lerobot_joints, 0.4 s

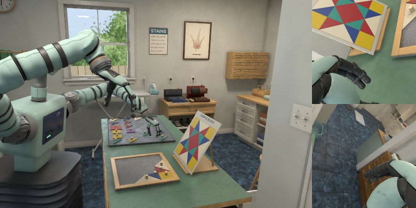R joints 143 83 -100 95 -119 108 -158, 499 -309 1287, 0 0 -100, 94 -34 0, 81, tips 13 -10 103, 18 89 104, 3 90 105. L joints 86 82 -83 107 88 -48 46, 554 275 970, 4 0 -100, -94 35 -3, 33, tips 13 -17 105, 20 -62 105, 6 -63 105. Torso joints 233. Base. Camera 658 -953 1447, -7 97 -23, 100 8 1
{"right_j1.pos": 143.4, "right_j2.pos": 83.0, "right_j3.pos": -100.2, "right_j4.pos": 94.5, "right_j5.pos": -119.4, "right_j6.pos": 108.2, "right_j7.pos": -158.2, "right_grip.pos": 100, "right_thumb_x.pos": 12.6, "right_thumb_y.pos": -10.4, "right_thumb_z.pos": 103.3, "right_index_x.pos": 17.8, "right_index_y.pos": 89.0, "right_index_z.pos": 104.3, "right_middle_x.pos": 3.4, "right_middle_y.pos": 89.6, "right_middle_z.pos": 105.3, "left_j1.pos": 85.5, "left_j2.pos": 82.5, "left_j3.pos": -82.8, "left_j4.pos": 107.2, "left_j5.pos": 87.5, "left_j6.pos": -48.2, "left_j7.pos": 45.9, "left_grip.pos": 41, "left_thumb_x.pos": 12.6, "left_thumb_y.pos": -16.7, "left_thumb_z.pos": 104.6, "left_index_x.pos": 19.9, "left_index_y.pos": -62.4, "left_index_z.pos": 105.2, "left_middle_x.pos": 5.5, "left_middle_y.pos": -62.7, "left_middle_z.pos": 105.2, "t1.pos": 233.1, "forward.pos": 0.0, "left.pos": 0.0, "turn_left.pos": 0.0}

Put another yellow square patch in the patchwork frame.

{"right_j1.pos": 143.4, "right_j2.pos": 82.9, "right_j3.pos": -100.3, "right_j4.pos": 94.5, "right_j5.pos": -119.4, "right_j6.pos": 108.2, "right_j7.pos": -158.2, "right_grip.pos": 100, "right_thumb_x.pos": 12.6, "right_thumb_y.pos": -10.3, "right_thumb_z.pos": 103.3, "right_index_x.pos": 17.8, "right_index_y.pos": 89.0, "right_index_z.pos": 104.3, "right_middle_x.pos": 3.4, "right_middle_y.pos": 89.6, "right_middle_z.pos": 105.3, "left_j1.pos": 76.8, "left_j2.pos": 102.9, "left_j3.pos": -80.7, "left_j4.pos": 116.6, "left_j5.pos": 112.2, "left_j6.pos": -39.0, "left_j7.pos": 3.2, "left_grip.pos": 42, "left_thumb_x.pos": 12.8, "left_thumb_y.pos": -17.2, "left_thumb_z.pos": 104.6, "left_index_x.pos": 19.9, "left_index_y.pos": -62.4, "left_index_z.pos": 105.2, "left_middle_x.pos": 5.5, "left_middle_y.pos": -62.4, "left_middle_z.pos": 105.0, "t1.pos": 233.2, "forward.pos": 0.1, "left.pos": 0.0, "turn_left.pos": 0.0}
